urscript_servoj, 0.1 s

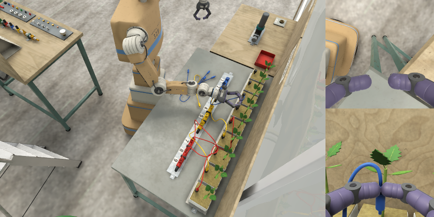R joints 24 11 -17 73 21 -9 104, 663 -342 1019, 98 -17 1, -17 -98 0, 0, tips 0 -7 130, 0 9 132. L joints 125 48 -123 119 -73 13 -3, 360 331 1035, 7 0 -100, 94 34 6, 18, tips 0 18 130, 0 -17 131. Torso joints 561. Base. Camera 339 -1115 2083, -10 51 -85, 98 19 0
servoj([0.4249, 0.1919, -0.2911, 1.2792, 0.3636, -0.1565, 1.8155]) # right
rq_move(255) # right
set_thumb([0.000, -0.007, 0.130]) # right
set_index([0.000, 0.009, 0.132]) # right
servoj([2.1857, 0.8411, -2.1431, 2.0714, -1.2663, 0.2312, -0.0570]) # left
rq_move(219) # left
set_thumb([0.000, 0.018, 0.130]) # left
set_index([0.000, -0.017, 0.131]) # left
set_torso([0.561])
set_base([0.000, 0.000, 0.0000])

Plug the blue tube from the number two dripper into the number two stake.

servoj([0.4263, 0.1912, -0.2914, 1.2786, 0.3643, -0.1563, 1.8144]) # right
set_thumb([0.000, 0.014, 0.112]) # right
set_index([0.000, -0.024, 0.101]) # right
set_base([0.000, 0.000, -0.0002])
